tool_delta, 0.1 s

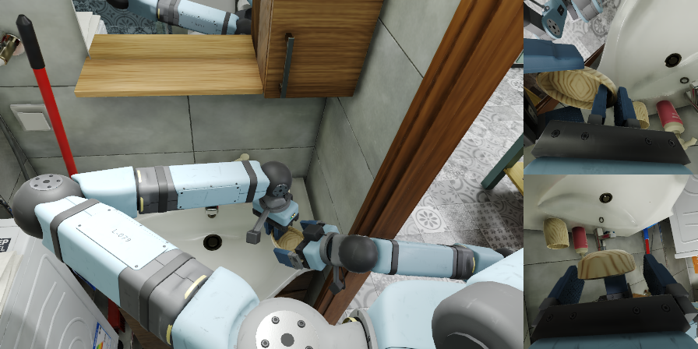R 129 721 428, -62 61 49, -64 -3 -77, 94. L 87 725 462, 13 99 -7, -77 15 62, 15. Camera 1780, 5 75 66, 100 -7 0

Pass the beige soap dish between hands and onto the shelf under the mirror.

R504500495 L500500499500500500485
